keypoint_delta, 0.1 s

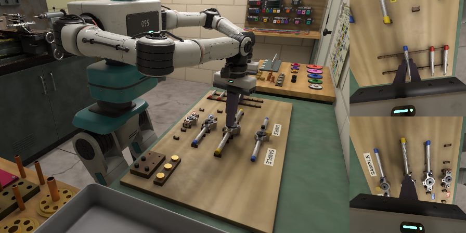R 190 405 774, 0 100 0, -75 0 66, 0. L 299 444 1093, 0 100 0, -90 0 43, 13. Base. Camera 483, 0 45 90, 100 0 0

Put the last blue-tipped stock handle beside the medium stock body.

R501514500501501497495501503 L500502500505500497495500503 B500500500
